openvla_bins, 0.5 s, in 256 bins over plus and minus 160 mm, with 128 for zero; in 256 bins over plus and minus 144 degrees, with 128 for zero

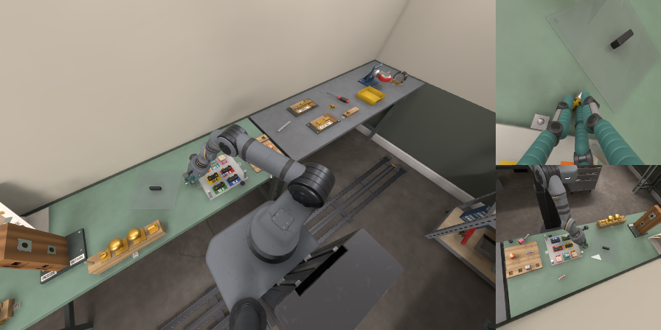R -337 96 986, -54 54 65, -83 -22 -52, 17. Base. Camera 882, 0 -57 -82

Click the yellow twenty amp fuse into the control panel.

128 123 121 128 128 128 1 128 128 128
